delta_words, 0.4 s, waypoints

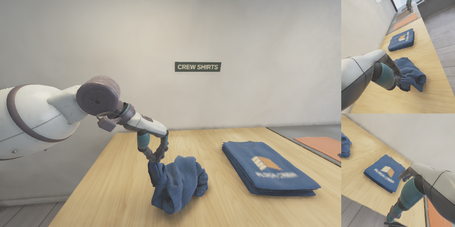R 574 248 227, 0 100 0, -9 0 100, 119, tips 21 -14 152, 30 130 154, 6 130 155. L -56 274 313, 0 100 0, -87 0 -49, 0, tips 21 -56 149, 30 -67 153, 6 -68 152. Base. Head -5 20. Camera 499, 0 34 94, 100 0 0

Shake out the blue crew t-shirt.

R up 46 tipaway 1t500500500i500500500 L right 1 up 47 tipaway 0t503486494i499512495m500504498 B500500500 E499501
